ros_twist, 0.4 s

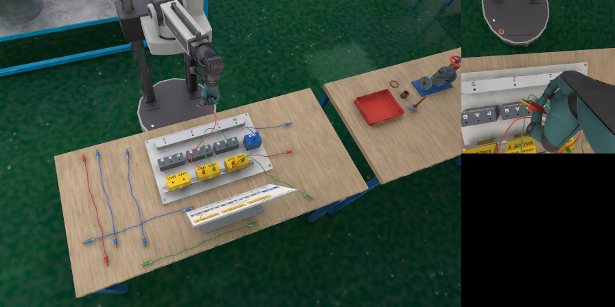R 579 5 1078, 56 -53 -64, -43 48 -77, 0, tips 18 35 103, 19 59 104, 7 33 72, -8 29 65, -17 31 58. Base. Camera 1343 -265 2276, -38 23 -90, 36 93 9

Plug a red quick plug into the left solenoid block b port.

twist: {linear: {x: 0.077, y: 0.016, z: 0.023}, angular: {x: -0.06, y: -0.27, z: -0.12}}
gripper: {position: 0.000}
thumb: {thumb_x: 0.000, thumb_y: 0.000, thumb_z: 0.000}
index: {index_x: 0.000, index_y: 0.000, index_z: 0.000}
middle: {middle_x: 0.000, middle_y: 0.000, middle_z: 0.000}
ring: {ring_x: 0.000, ring_y: 0.000, ring_z: 0.000}
little: {little_x: 0.000, little_y: 0.000, little_z: 0.000}
cmd_vel: {linear: {x: 0.000, y: -0.001}, angular: {z: 0.000}}
